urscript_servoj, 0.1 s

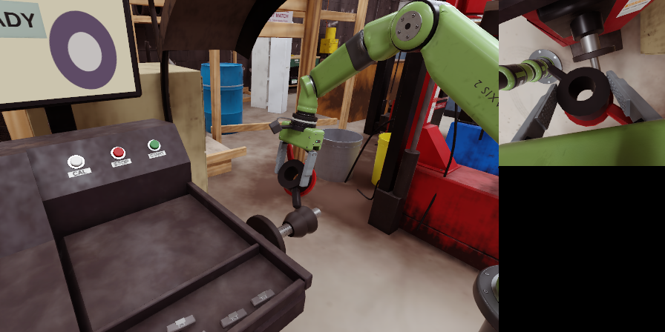R joints 8 51 72 -6 71 53, 508 -21 910, -1 21 -98, 100 5 0, 83. Camera 36 456 1243, 74 -53 -42, -58 -82 2
servoj([0.1342, 0.8944, 1.2539, -0.1051, 1.2316, 0.9252])
rq_move(51)

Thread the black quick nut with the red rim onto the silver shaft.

servoj([0.1561, 0.9154, 1.2500, -0.2645, 1.1288, 1.0869])
rq_move(94)
